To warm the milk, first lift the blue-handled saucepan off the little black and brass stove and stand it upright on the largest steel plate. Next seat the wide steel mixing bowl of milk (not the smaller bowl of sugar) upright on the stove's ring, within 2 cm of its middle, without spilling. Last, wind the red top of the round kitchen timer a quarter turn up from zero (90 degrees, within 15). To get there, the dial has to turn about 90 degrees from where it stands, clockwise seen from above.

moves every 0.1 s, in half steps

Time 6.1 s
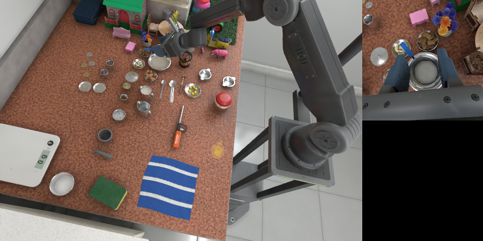C564 R498664408431562537547500588045

hold
hold
hold
R496514501
R492530500
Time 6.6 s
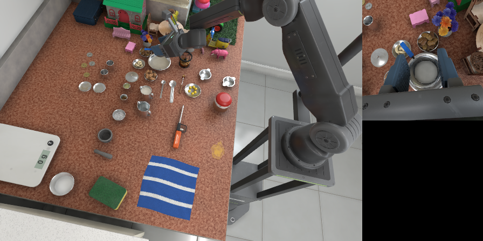C564 R497665408431562537548500588045

R490542500
R490546500
R492542498
R496532499
R500522500
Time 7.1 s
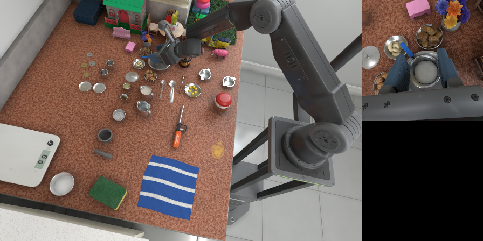C564 R495676408431562537548500588045

R500514500
R500506500
R500502500
hold
hold
R500500500500500500511
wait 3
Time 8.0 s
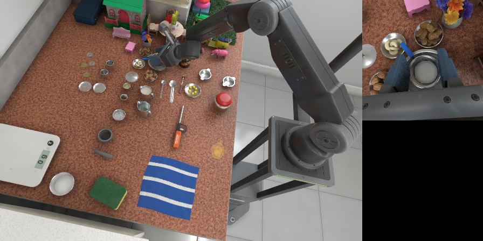C564 R495678408431562537548500588045

hold
hold
hold
hold
R500476500
R498448498
